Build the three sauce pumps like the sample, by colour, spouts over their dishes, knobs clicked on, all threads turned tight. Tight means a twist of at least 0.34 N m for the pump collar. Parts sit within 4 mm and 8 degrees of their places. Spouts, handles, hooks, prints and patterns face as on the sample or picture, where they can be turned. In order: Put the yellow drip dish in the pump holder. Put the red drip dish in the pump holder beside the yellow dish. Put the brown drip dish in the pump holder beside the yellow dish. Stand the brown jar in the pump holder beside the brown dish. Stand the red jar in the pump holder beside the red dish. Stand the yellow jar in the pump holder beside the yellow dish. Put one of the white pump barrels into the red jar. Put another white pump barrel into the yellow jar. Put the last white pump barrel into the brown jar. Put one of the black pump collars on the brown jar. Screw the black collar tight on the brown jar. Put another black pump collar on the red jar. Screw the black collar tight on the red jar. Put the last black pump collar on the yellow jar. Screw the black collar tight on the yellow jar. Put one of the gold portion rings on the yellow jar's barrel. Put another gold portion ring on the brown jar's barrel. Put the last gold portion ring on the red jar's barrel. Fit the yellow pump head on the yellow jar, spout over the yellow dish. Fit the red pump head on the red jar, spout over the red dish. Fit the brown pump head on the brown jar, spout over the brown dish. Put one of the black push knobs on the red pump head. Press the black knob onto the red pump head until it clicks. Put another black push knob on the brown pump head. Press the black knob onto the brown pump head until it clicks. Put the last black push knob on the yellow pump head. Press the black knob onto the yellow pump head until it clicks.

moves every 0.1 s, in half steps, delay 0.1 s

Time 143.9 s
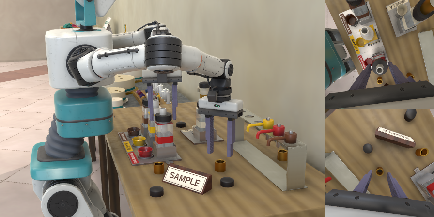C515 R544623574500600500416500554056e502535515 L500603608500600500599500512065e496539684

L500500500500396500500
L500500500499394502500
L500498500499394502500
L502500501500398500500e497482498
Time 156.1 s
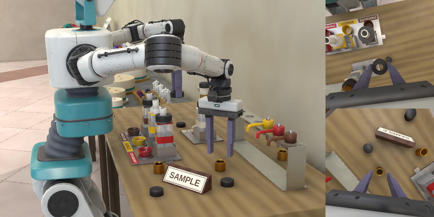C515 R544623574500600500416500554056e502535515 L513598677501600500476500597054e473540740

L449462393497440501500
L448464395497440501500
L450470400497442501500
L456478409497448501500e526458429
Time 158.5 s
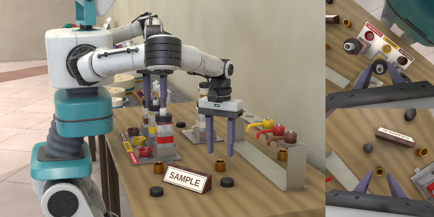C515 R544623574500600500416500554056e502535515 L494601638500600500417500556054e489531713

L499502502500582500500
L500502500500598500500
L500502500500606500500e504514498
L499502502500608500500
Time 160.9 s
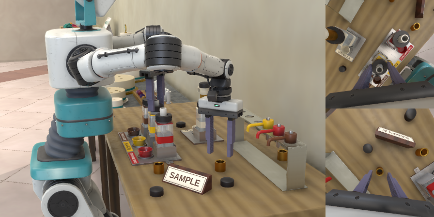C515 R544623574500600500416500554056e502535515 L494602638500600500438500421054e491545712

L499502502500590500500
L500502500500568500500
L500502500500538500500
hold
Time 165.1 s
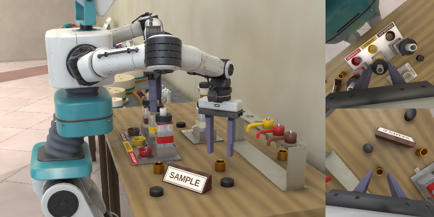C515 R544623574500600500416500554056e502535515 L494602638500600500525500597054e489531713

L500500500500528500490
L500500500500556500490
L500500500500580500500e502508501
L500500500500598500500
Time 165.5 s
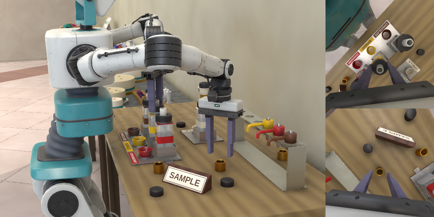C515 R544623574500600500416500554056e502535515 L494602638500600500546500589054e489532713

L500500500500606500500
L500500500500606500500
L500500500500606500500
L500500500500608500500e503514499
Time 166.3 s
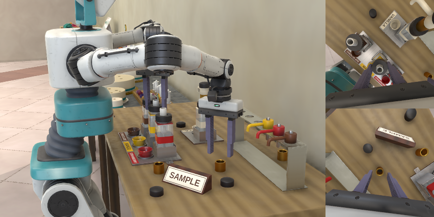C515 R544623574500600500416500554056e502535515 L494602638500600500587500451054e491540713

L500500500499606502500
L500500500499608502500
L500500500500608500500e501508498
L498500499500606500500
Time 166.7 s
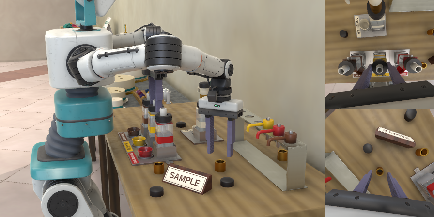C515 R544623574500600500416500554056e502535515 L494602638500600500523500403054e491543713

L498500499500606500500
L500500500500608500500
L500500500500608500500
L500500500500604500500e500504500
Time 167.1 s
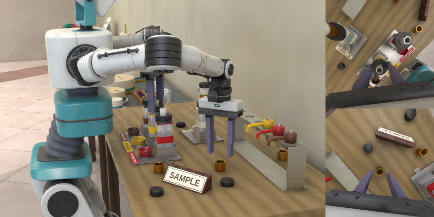C515 R544623574500600500416500554056e502535515 L494602638500600500436500423054e491546712

L499500502500588500500
L499500502500568500500
L500500500502538501500
L500500500502512501500
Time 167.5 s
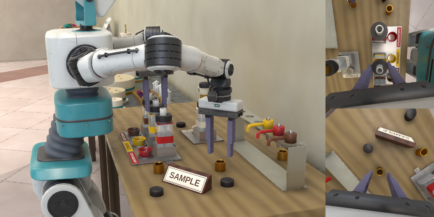C515 R544623574500600500416500554056e502535515 L494602638500600499405500470054e491547713

hold
hold
L499500502500500500511
hold
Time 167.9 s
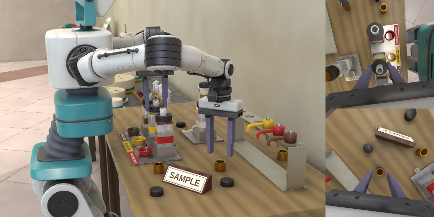C515 R544623574500600500416500554056e502535515 L494602638500600499403500475054e491547712

hold
L500500500
L500500500500496500500
L500500500500472500500
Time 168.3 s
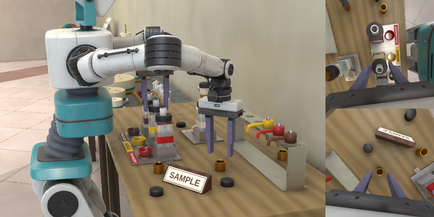C515 R544623574500600500416500554056e502535515 L494602638500600499403500475065e491547712

L500500500500444500500
L500500500500420500500
L500500500500402500500
L500500500500394500500e499484497
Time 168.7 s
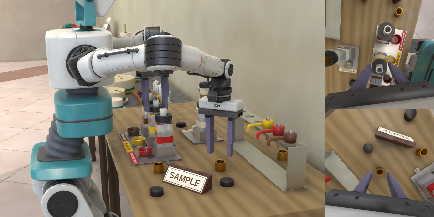C515 R544623574500600500416500554056e502535515 L494602638500600500420500440065e491546713

L500500500500394500500
L500500500500394500500
L500500500500392500500
L501498498500392500500e498482499
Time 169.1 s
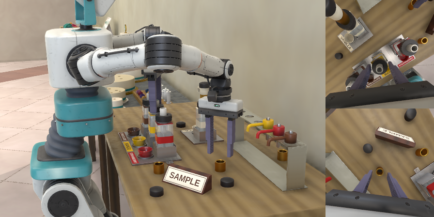C515 R544623574500600500416500554056e502535515 L494603638500600500488500401065e491544713

L500500500500394500500
L500500500500394500500
L500500500500392500500
L500500500500392500500
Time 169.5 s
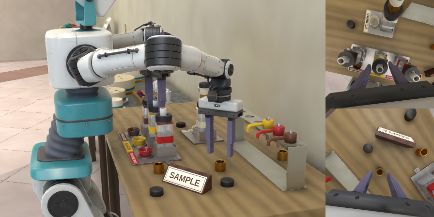C515 R544623574500600500416500554056e502535515 L494602638500600500565500424065e491541713

L500500500500394500500e497482501
L500500500500394500500
L500500500500392500500
L500500500500392500500
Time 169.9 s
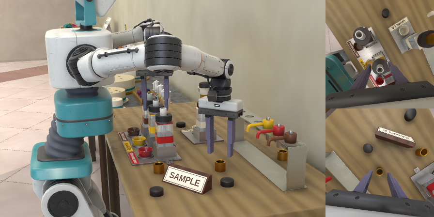C515 R544623574500600500416500554056e502535515 L494602638500600501600500496065e490538713

L500500500500394500500e496482502
L500500500500394500500
L500498500500396500500
L500500500500412500500
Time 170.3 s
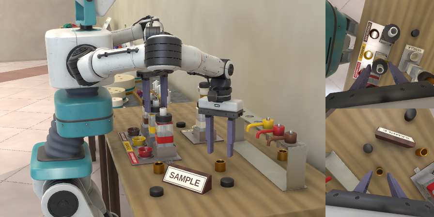C515 R544623574500600500416500554056e502535515 L494602638500600501570499571065e490534713

L500500500498432499500e495486504
L500500500497462501500
L500500500499488502500
L500500500
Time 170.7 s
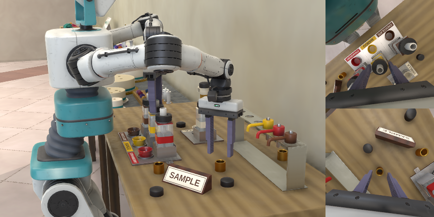C515 R544623574500600500416500554056e502535515 L494602638500600500526500597065e489532713

L500500500500500500460
L500500500500500500460
L500500500500502500460
L500500500500502500460
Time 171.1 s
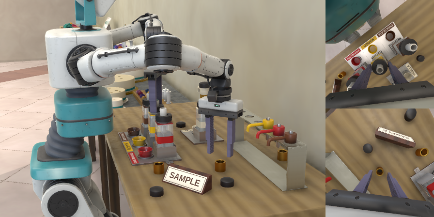C515 R544623574500600500416500554056e502535515 L494602638500600500525500597054e489532713

L500500500500504500490
L500500500500526500490
L500500500500556500490
L500500500500582500500
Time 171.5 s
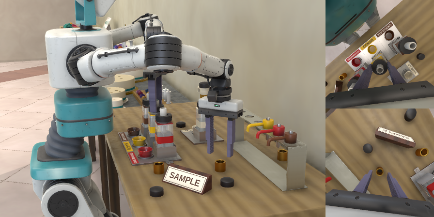C515 R544623574500600500416500554056e502535515 L494602638500600500534500594054e489532713

L500500500500598500500e503512499
L500500500500604500500
L500500500500606500500
L500500500500608500500
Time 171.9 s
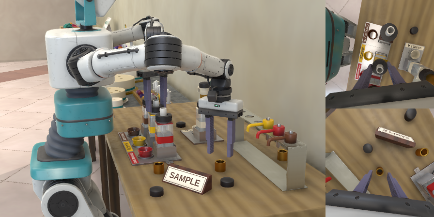C515 R544623574500600500416500554056e502535515 L494602638500600500587500549054e490536713

L500500500500608500500e503512499
L500500500500608500500
L500500500500608500500
L500500500500606500500
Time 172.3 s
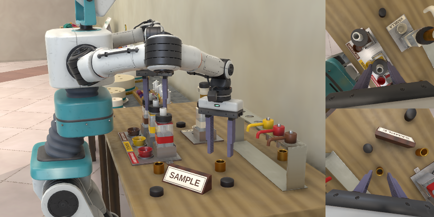C515 R544623574500600500416500554056e502535515 L494603638500600500595500469054e490539713

L500500500500606500500e501510503
L498500499500608500500
L498500499500608500500
L500502500500606500500
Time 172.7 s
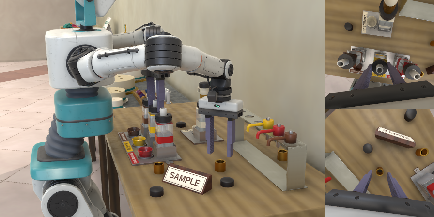C515 R544623574500600500416500554056e502535515 L494603638500600501532500405054e491543712

L499502502499606502500e500508500
L499500502499608502500
L500500500500608500500
L500502500500606500500
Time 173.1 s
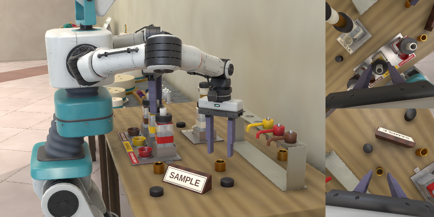C515 R544623574500600500416500554056e502535515 L494603638500600500462500408054e491545713

L500502500500604500500
L500500500500590500500
L500500500500568500500
L500500500500538500500
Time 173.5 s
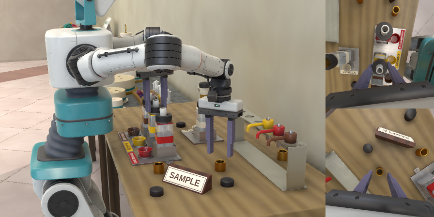C515 R544623574500600500416500554056e502535515 L494603638500600500408500460054e491547712

hold
hold
L500500500502500501512
hold
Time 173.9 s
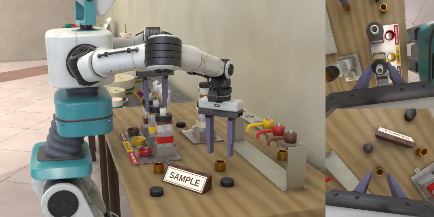C515 R544623574500600500416500554056e502535515 L494603638500600500403500476054e491548712

hold
hold
L499500502500494500500
L500500500500472500500e499492502
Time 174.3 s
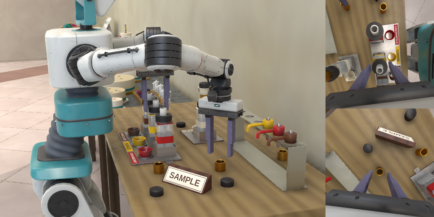C515 R544623574500600500416500554056e502535515 L494603638500600500403500476066e492548712

L500500500500446500500
L500500500500420500500
L500500500500402500500
L500500500500394500500e498484503
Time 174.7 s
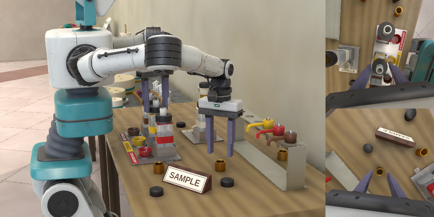C515 R544623574500600500416500554056e502535515 L494603638500600500420500441066e491546712

L500500500500392500500
L500500500500392500500
L500500500500394500500
L500500500500394500500
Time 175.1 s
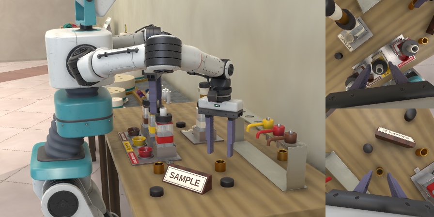C515 R544623574500600500416500554056e502535515 L494603638500600500489500401066e491544713

L500500500500392500500
L500500500500392500500e497482501
L500500500500394500500
L500500500500394500500
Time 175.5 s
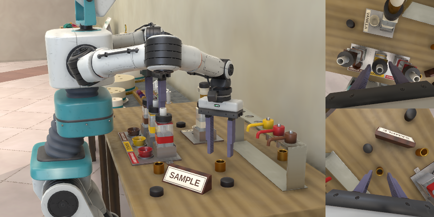C515 R544623574500600500416500554056e502535515 L494603638500600500565500424066e491541713

L500500500500392500500
L500500500500392500500
L500500500500394500500e497482501
L500500500500394500500
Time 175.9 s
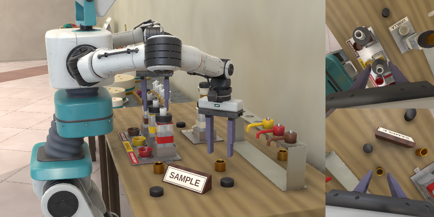C515 R544623574500600500416500554056e502535515 L494603638500600500600500497066e490539713

L500500500502392501500
L500500500499392502500
L500498500500396500500e495480504
L499500502500412500500
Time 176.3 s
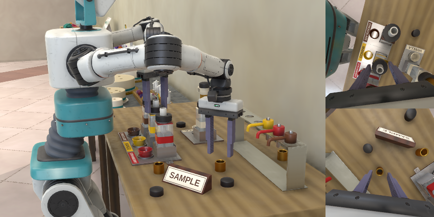C515 R544623574500600500416500554056e502535515 L494603638500600500563500578066e489534713

L498500499500432500500
L500500500500462500500
hold
hold
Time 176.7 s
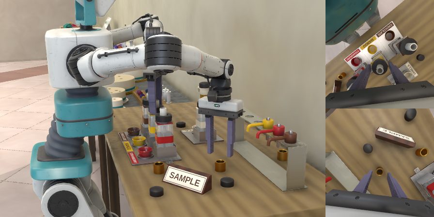C515 R544623574500600500416500554056e502535515 L494603638500600500526500597066e489532713

L500500500500500500460
L500500500500500500460
L500500500500500500460
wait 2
L500500500500500500460
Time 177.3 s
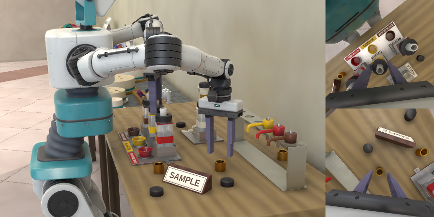C515 R544623574500600500416500554056e502535515 L494603638500600500525500597054e489532713

L500500500500506500490
L500500500500528500490
L500500500500554500490
L500500500500578500500
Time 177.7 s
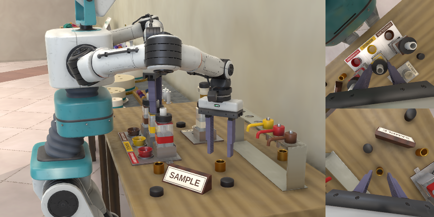C515 R544623574500600500416500554056e502535515 L494603638500600500534500594053e489533713

L500500500500596500500e502510501
L500500500500602500500
L500500500500604500500
L500500500500604500500
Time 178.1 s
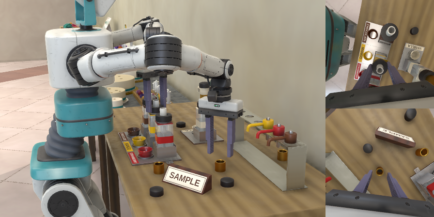C515 R544623574500600500416500554056e502535515 L494603638500600500586500551053e490536713

L500500500500604500500
L500500500502606501500e503510499
L500500500502606501500
L499500502500604500500
